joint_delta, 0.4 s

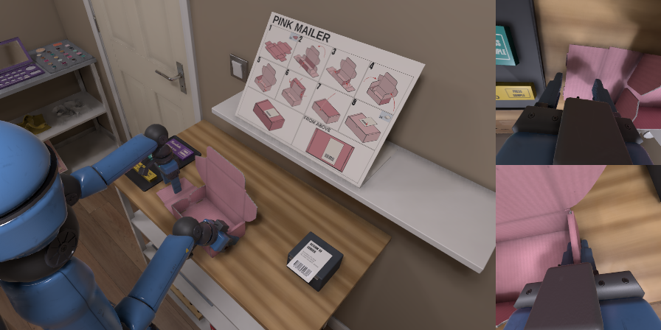R joints -23 -7 98 -22 -56 34, 504 -112 874, 64 -7 -77, -9 -100 1, 13. L joints 2 12 85 5 -95 -7, 515 210 875, 3 -9 -100, -10 -99 8, 60. Torso joints 779. Base. Camera 86 -591 1808, 52 50 -70, 69 -72 0

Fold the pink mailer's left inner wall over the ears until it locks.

R498501477475528526487 L501495486500519508500 B500500500
